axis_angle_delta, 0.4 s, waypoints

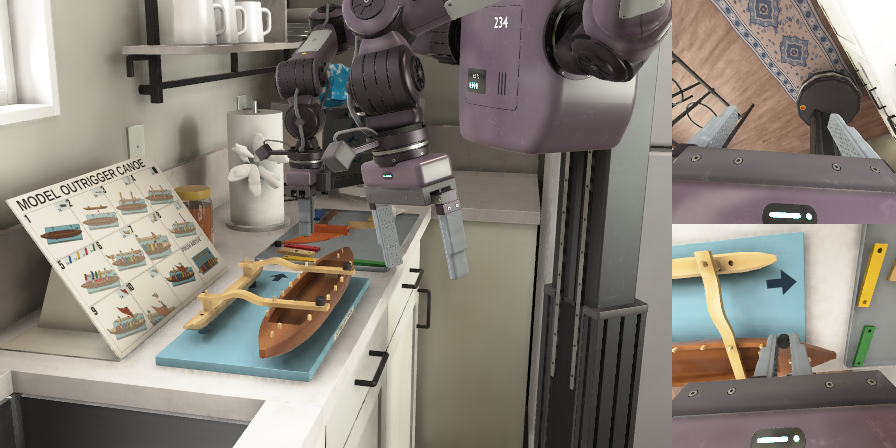R 374 -248 121, 0 0 -100, -56 -83 0, 14. L 426 349 233, -18 12 -98, 19 -97 -16, 110. Base. Camera 803 1086 487, -33 -91 -25, -94 34 0

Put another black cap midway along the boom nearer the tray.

right position: 2.4 7.2 0.6; rotation: 0.95 -0.23 -0.20 0.2; gripper: 0.0
left position: 0.0 0.1 0.0
base: 0.0 0.0 0.0
